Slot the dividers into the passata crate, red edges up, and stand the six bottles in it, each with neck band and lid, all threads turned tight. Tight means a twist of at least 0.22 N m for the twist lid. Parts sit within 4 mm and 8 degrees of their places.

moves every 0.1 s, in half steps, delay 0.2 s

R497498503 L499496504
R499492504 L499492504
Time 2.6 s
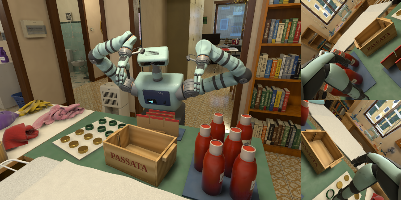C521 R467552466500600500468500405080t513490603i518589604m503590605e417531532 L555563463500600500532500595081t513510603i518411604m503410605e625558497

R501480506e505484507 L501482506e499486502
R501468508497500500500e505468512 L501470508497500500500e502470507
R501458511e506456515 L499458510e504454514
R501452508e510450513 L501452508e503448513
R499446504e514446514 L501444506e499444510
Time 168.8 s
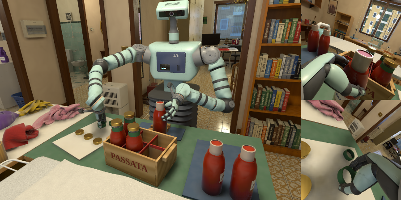C521 R429616477500600500496500600039t513513604i518565605m503564605e426543520 L506590446414543473471500596059t513496605i517426606m503423605e604602494

R574414471501452498500t500506499i500496499 L425500531t505458490i500528496m501515498e428500502
R575414469501452498500t500504499i500497499 L444504524499502502500t505458489i500529495
R575414469500450500500t500503500m501498499 L462510515
R576412472502450501500i499498500 L484518507500502500500
R577412470502452501500t501507499i499497500 L499524504t506459490i500528496
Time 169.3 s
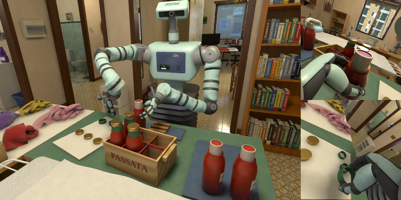C521 R447594469500600500454501589039t513513604i518565605m503565606e434526511 L482591455413543476473500596059t512495605i517426605m502423605e582603495

R577414470500452500500t501510499i499495500m500498500 L506522502t506460491i501527496m501514498
R574416471500452500500t501511499i500494500m500497500 L506512502
R567430475500456500500m500496499 L503504503t506462492i500526496
R558452478498460499500t501508499 Lt505463492i500525496m501513498
R544486482498470499500t500506499i500495499m500497499e529498490 Li499525497
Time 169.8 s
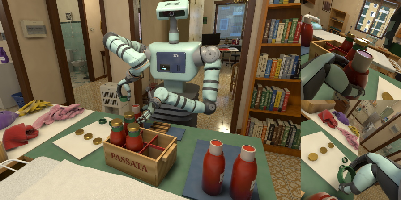C521 R468571460500600500419499558039t513514604i517566605m504565606e450506506 L480598455413543476474500597059t512495605i517426606m502423605e582604497

R530518489500480500500t500504499i500497499e517522486 Lt504464493i500524497
R517534496500490500500t500503500i500498500m500499500
R506538499
R500524503t500507500i500497500m500498500
Ri499496499
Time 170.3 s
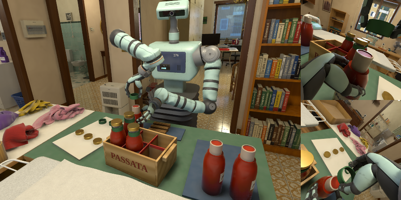C521 R478570455500600500407499536039t513513604i518565605m503564605e458506503 L480598455413543476474500597059t513496605i517426605m503423605e582603497

R502496504t500506499
Rt500504499i500497499
Ri500498500m500499499
hold
R500506503t501508499i500496500m500498499
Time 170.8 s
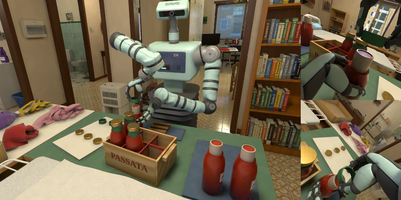C521 R479573455500600500407500536039t513513605i517565605m503565606e458508502 L480598455413543476474500597059t513496605i518426605m503423605e582603497

R505520504t501511499i500493500m500496500
R507524504500498500500t501513498i500491499m500495499
R505520504
R502516504t500509499i499494499m500497499
R500512503t500506499i499496499
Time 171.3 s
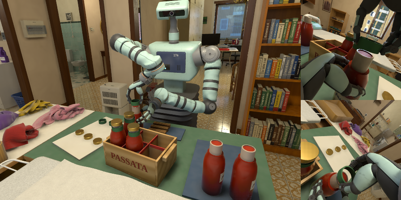C521 R479577455500600500407500536038t513514604i518565606m503565605e458510501 L480598455413543476474500597059t513496605i518426605m503423605e582603497

R500508503t500505500i500497500m500498500
Rt500504500i500498500m501499500
Rt500503500
hold
Rt500503500i500498500m500499500
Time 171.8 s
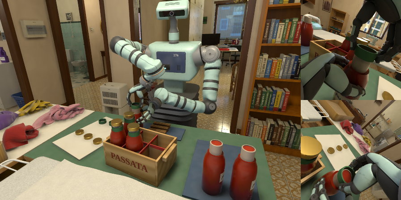C521 R479581455500600500406500535039t513513605i518566606m503565605e458513501 L480598455413543476474500597059t513496605i518426605m503423605e582603497

R500504503
R500520503
R502528501t500505499i500497499
R502526501t500506499
R502516504t501507499i500496499m500498499
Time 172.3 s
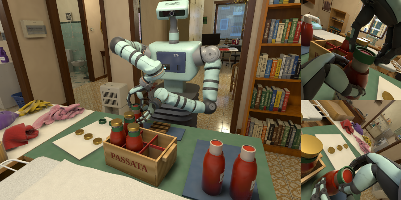C521 R479583455500600500406500535040t513512605i518566606m504565606e458514500 L480598455413543476474500597059t513496605i518426605m503423605e582603497

Rt501510498i499494499m500496499
Rt501514498i499491499m500495499
Rt501515498i499490499
hold
Rt500507499i500495499m500497499
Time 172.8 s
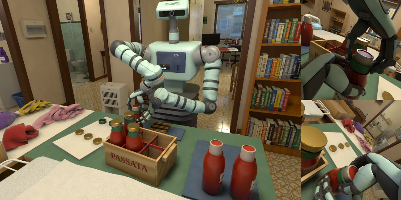C521 R479587455500600500406500535040t513513604i518566605m503565605e458517500 L480598455413543476474500597059t513496605i518426605m503423605e582603497

Rt500500499i500500499m501500500
R500494503t500499500i500501500m500501500
Rt500499500i500502500m500502500
R500484503t500498500i500502500m500503500
R500466503t500498500i500503500m500503500
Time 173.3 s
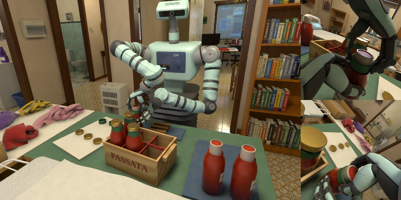C521 R479587455500600500406500535042t513511604i518567605m503566605e458517500 L480598455413543476474500597059t513496605i518426605m503423605e582603497

R499448504t500495500i500505500m500506500
R495434503500498500500i500503500e494464510
R479444506500488500500m500503500 Le499498492
R456472513500476500500
R432500516500464500500 Lt503464493i499524497m502513499
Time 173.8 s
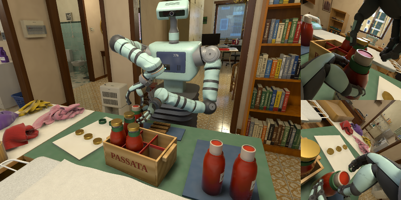C521 R479577455500600500406500534052t513507604i518572605m503572605e457510501 L480598455413543476474500597059t513496605i518426605m503423605e582604497

R412528521500456500500
R403544523500450500500
R403548523500448500500
R403548523500448500500e411532569
R403548523500448500500e419534573 Lt503463492m501513498
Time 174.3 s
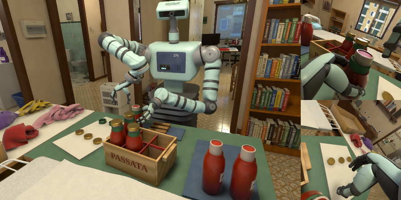C521 R459580459500600500400500499053t513506604i518572605m503573605e438508512 L480598455413543476474500597059t512496605i518426605m504423605e582603496

R403550523499448502500e426532579
R403548523499448502500
R403550523500448500500
R401548522498448499500
R401548522497448500500 Lt505463492i499525496
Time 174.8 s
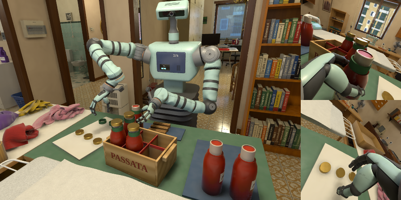C521 R431594465500600500413500450054t513506604i518572605m503573605e416516533 L480598455413543476474500597059t512495605i518426605m504423605e582603496

R404548521499448502500
R415544518500454500500
R430536515498464499500
R453528510497474500500
R476522504499486502500 Lt505464493i499524497
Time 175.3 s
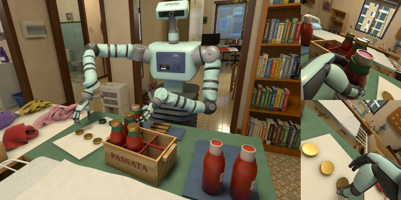C521 R405609471500600501447501415054t513506604i518572605m503573605e407524552 L480598455413543476474500597059t512495605i518426605m504423605e582603496

R493512502
R500502503
hold
hold
hold
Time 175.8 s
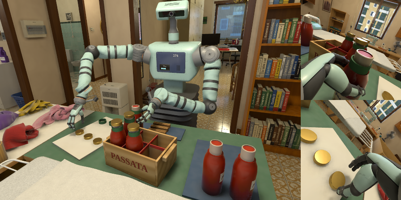C521 R397615472500600500458500409054t513506604i518572605m503573605e407527553 L480598455413543476474500597059t512496605i518426605m504423605e582603496

hold
R506496499
hold
hold
R504494501
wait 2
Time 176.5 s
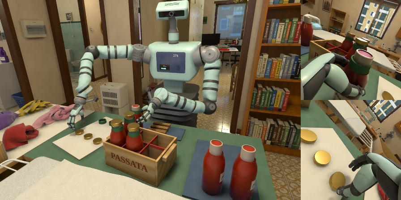C521 R398615472500600500458500409054t513506604i518572605m503573605e407527553 L480598455413543476474500597059t513496605i518426605m504423605e582603496

R503518503
R503540503
R502544501
R504538501
R503520503
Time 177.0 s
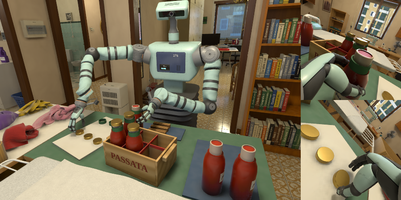C521 R398621472500600501458501409054t513506604i518572605m503573605e407530552 L480598455413543476474500597059t513496605i518426605m504423605e582603496

R503504503
hold
hold
R502498501500498500500t500504500i500496500m500497500
Rt500509500i500491500m500492500
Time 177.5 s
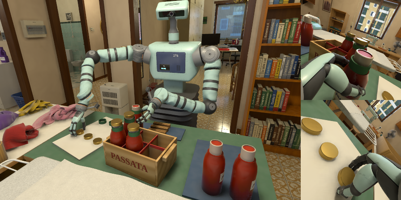C521 R398625472500600500458500409054t513506604i518572605m503573605e407534551 L480598456413543476474500597059t513496605i518426605m504423605e582603496

Rt500513500i500487500m500488500
Rt500511500i500495500m500488500
Rt500506500i500496500m500500499
Rt502522495i499486497m500498498
Rt503536487i499476493m500492497
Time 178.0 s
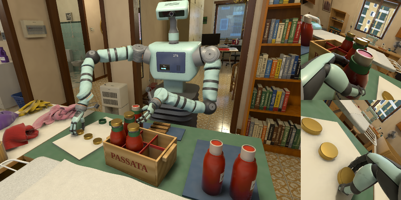C521 R398625472500600500459500409040t513512605i518565605m503564606e407534551 L480598455413543476474500597059t513496605i518426605m504423605e582603496

Rt504539485i499473492m501489497
Rt505540484i499470490m501486497
R503492503t505539484
R503474503
R506450499 Lt505464493m499513498
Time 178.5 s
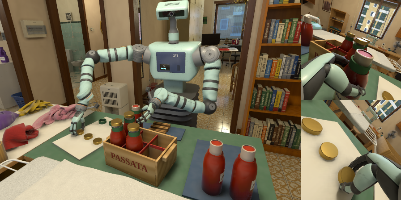C521 R398625472500600500459500409037t512515604i517565605m503565605e407534551 L480598455413543476474500597059t513496605i518426605m504423605e582603496

R518426497
R537408497500498500500
R569410490500496500500
R595420483500494500500e506454490
R612432479500492500500
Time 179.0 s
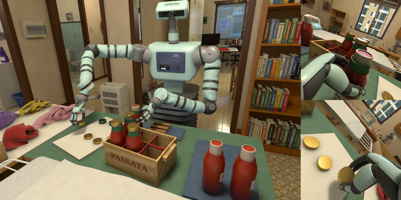C521 R403608471500600500459500409037t512515605i517565605m503565605e407525554 L480598455413543476474500597059t513496605i517426605m502424605e582603496

R619442476500490500500
R621446476500490500500
R623444477500492500500 Lt503463492i500525497m501513499
R622446479501492498500 Lt503461491i500526496
R620446478501490498500
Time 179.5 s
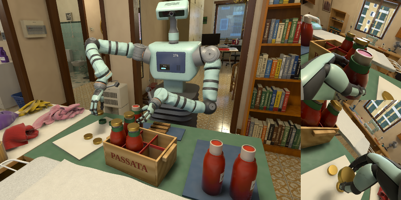C521 R434591464499600500467499406037t513515605i517565605m503565605e410515548 L480598455413543476474500597059t514496605i517426605m502424605e582603496

R620446478500490500500e544466435
R619446476498492499500
R610450480500492500500 Lt503462492i499525497m501513498
R594458484500492500500
R567472488 Lt502464493i499524497
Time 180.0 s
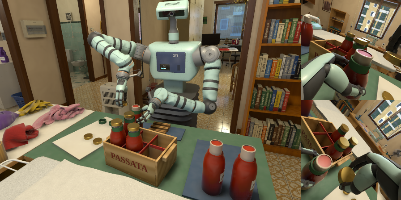C521 R466577458500600500474500403037t513515605i517565605m503565605e421507531 L480598455413543476474500597059t514496605i517426605m503424605e582603496

R541486495
R520494498498498499500
Lt502461491i500526496m501514498
hold
R500496503 Lt502460491i500527496
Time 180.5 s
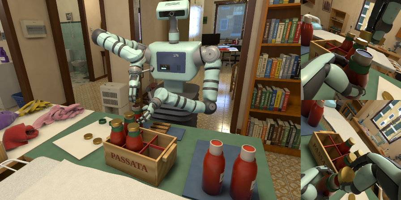C521 R480573455500600499478499402037t513515605i517565605m503565605e429503522 L480598455413543476474500597059t513496605i517426605m503424605e582603496

hold
Lt502461492i500526497
Lt502463492i500525497m501513498
R500498503
hold
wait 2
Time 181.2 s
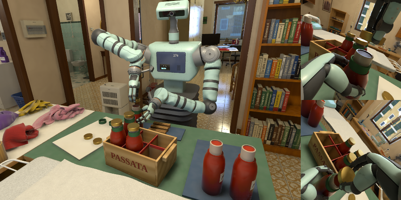C521 R479573455500600499478499402037t513515605i517565605m503565605e429503522 L480598455413543476474500597059t512496605i518426605m503423605e582603496

R502514504
R502530507
R502528504
R503520503
R503516503
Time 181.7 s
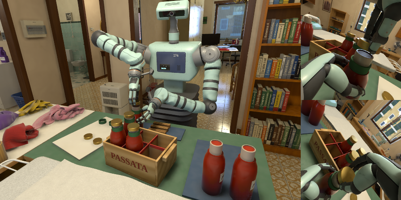C521 R479577456500600499478499402037t513515605i517565605m503565605e429505521 L480598455413543476474500597059t512496605i518426605m503423605e582603496

R503512503
R502506501
hold
Lt503464493i499524497
Rt504538485i500471491m500488497
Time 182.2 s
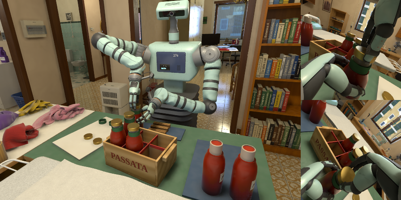C521 R479581455500600499478499402037t513515605i517565605m503564605e429508520 L480598455413543476474500597059t512495605i518426605m503423605e582603496

R502498504502504501500
R503498503500524500500
R503498503501548498500
R504498501501574498500
R503498500502594501500t506536486i498472491
R504498501502604501500
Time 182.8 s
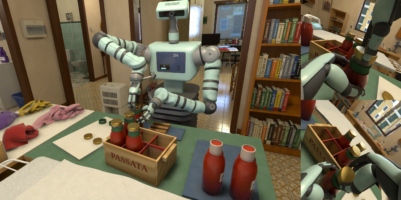C521 R479581456501600499460500408037t512515604i519565605m503565605e432507517 L480598455413543476474500597059t512496605i518426605m503423605e582603496

R503498503500606500500m501489497 Lt504463493
R502498501500606500500
R502498501502608501500
R502498501502608501500e557532469 Lt505460491i499527496m501515498
R502498501500608500500 Lt505458490i499528496
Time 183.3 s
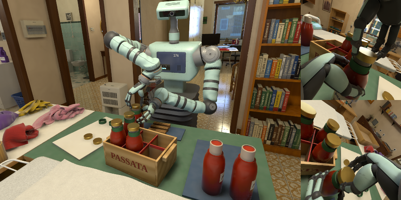C521 R479581455500600499402500481037t512515604i519565605m503565605e451507505 L480598455413543476474500597059t512495605i518426605m503423605e582603496

R499498502500606500500
R499498502500604500500
R500498503499606502500
R497498503499606502500e498550493 Lt505459490
R497498503498604499500
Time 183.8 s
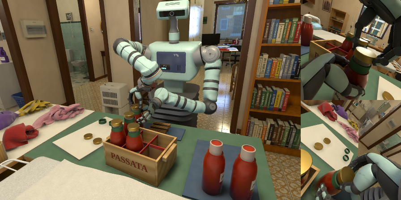C521 R480582455500600500433500574037t512515604i520565605m503565605e463516499 L480598455413543477474500597058t512495605i517425605m503423605e582603496

R497498503498604499500t507536486 Lt505461491i500527496
R499498504500606500500
R499498504500606500500
R498498506500606500500
R498498506500606500500e423586548 Lt504462492i499526496m501514498
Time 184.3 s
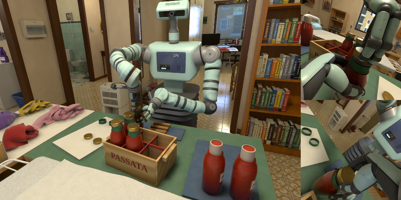C521 R479582455500600500529500596037t513515605i520565605m503564605e455529500 L480598455413543477474500597059t513495605i518426605m503423605e582603496

R499498504500606500500
R499498504497606500500
R502498504497602500500 Lt505460491i499527496m500515498
R502498504498596499500e478578555 Lt505459490
R503498503498576499500
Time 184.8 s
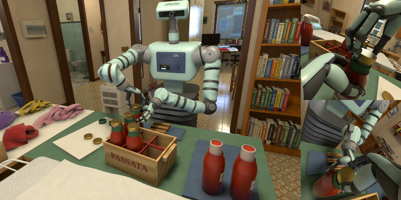C521 R479582455500600501597500526037t513515605i519565605m503564605e435552513 L480598455413543477474500597059t512495605i518426605m504423605e582603496

R502498501499554502500
R502496501500542500500t511536486m500488497 Lt506461491m501514498
R502496501500534500500
R502496501499520502500t514534487i496474492 Lt506462492i499526496
R503496503499508502500t514533488m500488497
